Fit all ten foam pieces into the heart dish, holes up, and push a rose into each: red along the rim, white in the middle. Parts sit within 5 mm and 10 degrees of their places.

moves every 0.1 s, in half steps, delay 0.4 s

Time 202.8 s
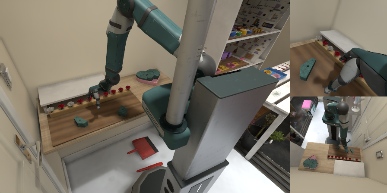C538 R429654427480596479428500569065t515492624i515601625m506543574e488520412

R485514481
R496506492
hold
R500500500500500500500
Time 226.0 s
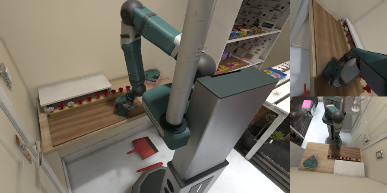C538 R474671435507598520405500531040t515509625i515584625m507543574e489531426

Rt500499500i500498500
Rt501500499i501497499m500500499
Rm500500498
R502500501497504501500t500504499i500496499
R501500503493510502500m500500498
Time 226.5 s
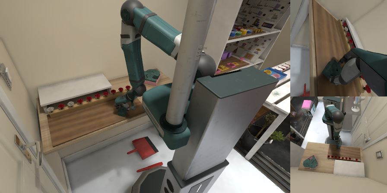C538 R474671435507598520405500531027t515517625i515575626m507543574e489531426

R501500504488520505500
R501502504481530508500
R503502503475538511500
R503502505474544515500
R505500506476546517500
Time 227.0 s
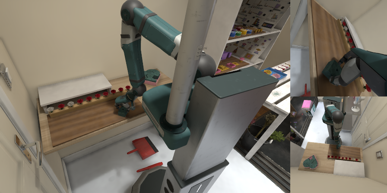C538 R474671435507598517406500534027t515516624i515574625m507543572e489531426

R505502504477546520500
R505502504478544522500
R508502502479544525500
R508502502481544527500
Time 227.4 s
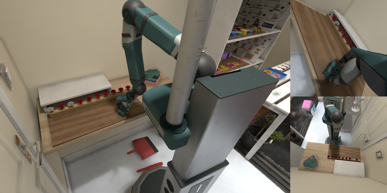C538 R474671435501600501418500557027t514517624i515574625m507543571e491531428

R508502502482542530500
R508502501484540531500
R508502501485538535500
R508504501487536536500
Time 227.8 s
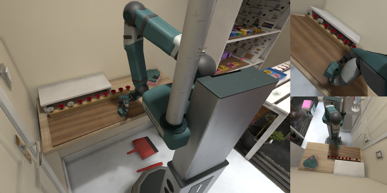C538 R474671435483598487440500580027t514517624i515574625m507543571e491533430

R509506499488532536500
R507504498492524533500
R505504497496516526500
R503502499499508516500
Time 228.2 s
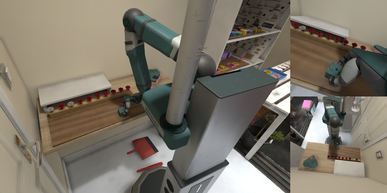C538 R475671435454588485468500595026t515517624i515573625m507543571e490544434

R502500501500504506500
hold
hold
hold
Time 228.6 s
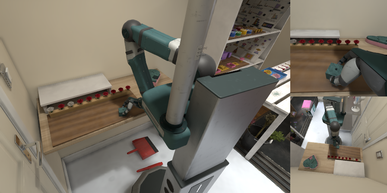C538 R475671435435575489483500599026t515517624i515573625m507543571e488554436

Rt500501500i500499500
Rt500499500i500501500
Rt500498500i500502500
Rt500496500i500504500
Rt500490500i500511500m500500501
Rt500490500i500513500m500500502
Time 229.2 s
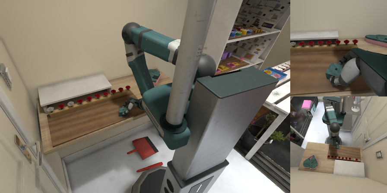C538 R475671435434574489484500599026t515517624i515573625m507543571e488554436

hold
Rt501496500m500500502
hold
hold
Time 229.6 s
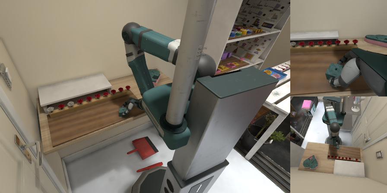C538 R475671435434575489484500599037t514511624i515581625m507543572e488554436

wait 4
R500490500
R500474500
R497468501501496492500
R496474501504488480500
R494484500508476469500
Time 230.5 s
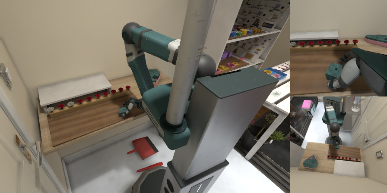C538 R475671435434575489484500599046t515505624i515588625m507543574e488554436

R492490499513466458500
R491494501516458455500
R492494499518452455500
R492496499522448459500
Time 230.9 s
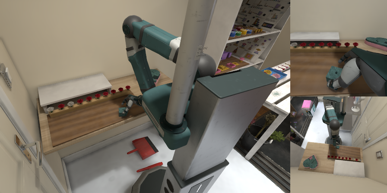C538 R475666435439578488481500598046t515505624i515588625m507543574e490545435

R492496498524444464500
R492498498527444467500
R493498496528442471500
R494498494531442476500
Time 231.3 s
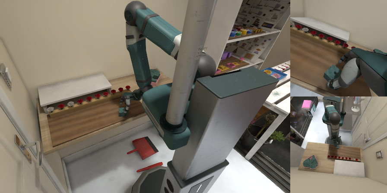C538 R475666435469594485454499589046t515505624i515588625m507543574e493531431

R496500492534442479500
R498502493535442482500
R499502491538444485500
R501502492539448489500
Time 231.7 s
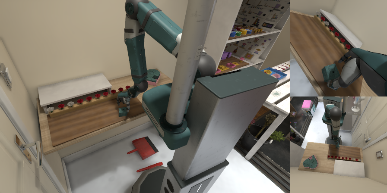C538 R474665435499600499420500560046t515505624i515588625m507543574e493525426

R502502492540452494500
R502506492535460496500
R502516494528472498500
R501522496516484501500
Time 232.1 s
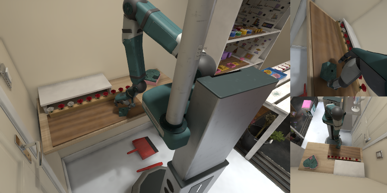C538 R474665435507597523404500528046t515505624i515588625m507543574e491526424

R501528498508494501500
R500522500502498501500
R500512500
hold
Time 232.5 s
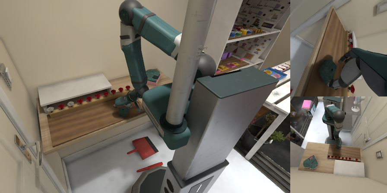C538 R474667435500588547400501499046t515505624i515588625m507543574e487532423

hold
hold
Rt500513500i501487500
Rt500514500
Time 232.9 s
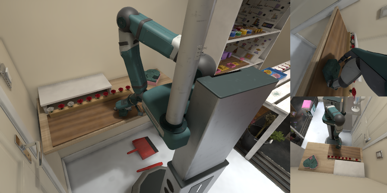C538 R474671434498587550400500496046t515505624i515588625m507543574e485537424

Rt500512500i501487500
Rt500499500i500499500
Rt500499500i500498500m500501499
Rm500501498
R500500500496504499500t500503500i500498500m500500498
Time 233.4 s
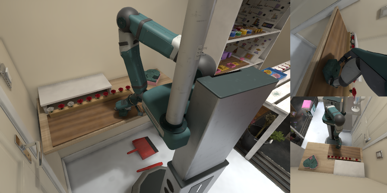C538 R474671434498587550400500496033t515513624i515579625m507543574e485537424

R499500502490510499500i500498500m500500498
R501500504481520500500t500504500
R500500506472532504500i500497500
R499500508465540504500t501503500m500500499
R499500508463544505500
